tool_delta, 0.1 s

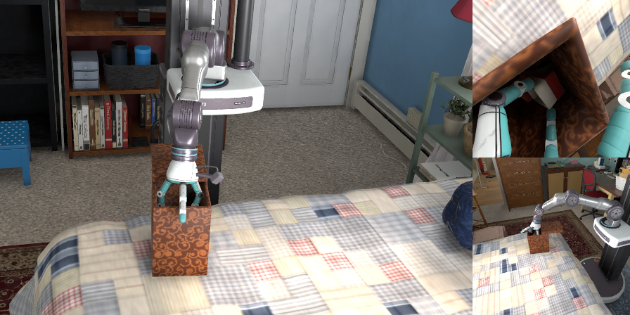R -72 798 1209, -2 95 -31, -80 -20 -57, 97, tips 0 -34 122, 79 46 109, -35 20 126. Camera 951, 4 47 88, 100 -7 0

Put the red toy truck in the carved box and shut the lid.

R507507470499500500501t500499500i500500500m499500501
